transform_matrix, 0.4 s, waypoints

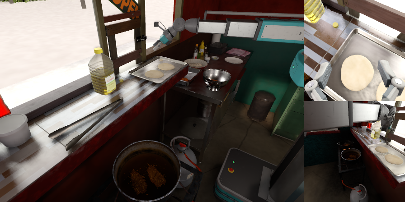R 853 314 1302, 62 42 -67, 56 -83 0, 70. Camera 271 1164 1628, 47 -67 -57, -82 -57 0
matrix: 0.550 0.565 0.616 0.853 0.379 -0.825 0.419 0.314 0.745 0.003 -0.667 1.302; gripper: 0.070

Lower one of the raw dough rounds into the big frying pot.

matrix: 0.542 0.565 0.622 0.853 0.373 -0.825 0.424 0.314 0.753 0.002 -0.658 1.205
